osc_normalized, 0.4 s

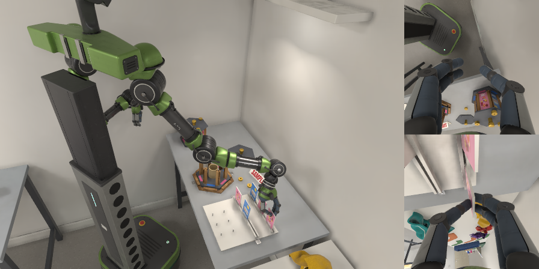R 283 -759 968, -9 -39 -92, 83 -53 15, 0, tips 0 -7 145, 12 8 146, -12 8 147. L 350 219 1068, 0 0 -100, 87 50 0, 29, tips 0 24 145, 12 -23 147, -12 -23 147. Base. Camera -539 -930 2020, 65 47 -60, 59 -81 1

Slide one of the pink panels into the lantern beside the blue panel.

[0.030, 0.088, 0.401, -0.228, -0.480, -0.240, 1.00, 0.000, 0.000, 0.000, 0.000, 0.000, 0.000, 0.000, 0.000, 0.000, 0.000, 0.000, 0.000, 0.000, 0.000, 0.000, 0.54, 0.000, 0.000, 0.000, 0.000, 0.000, 0.000, 0.000, 0.000, 0.000, 0.000, 0.000, 0.000]
